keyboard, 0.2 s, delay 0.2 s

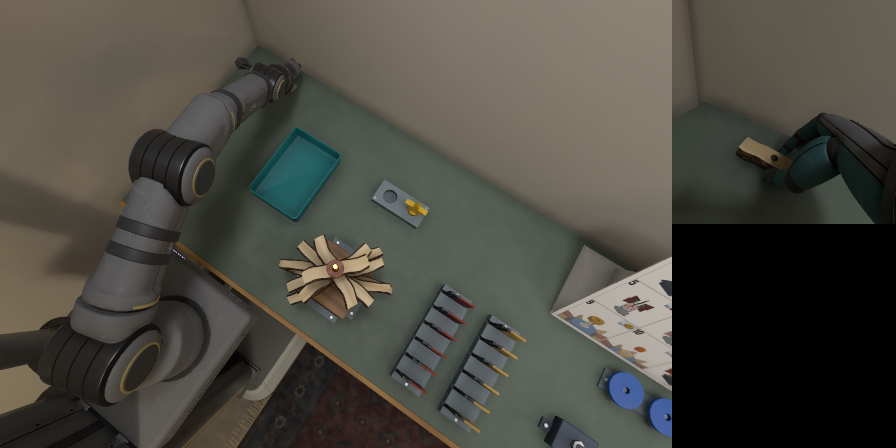R -139 716 569, -31 91 28, 68 0 74, 9, tips 13 24 105, 13 54 105, 6 37 55. Base. Camera 729, 0 97 23, 100 0 0

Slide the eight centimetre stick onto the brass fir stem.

> d1 r37 s2 x9
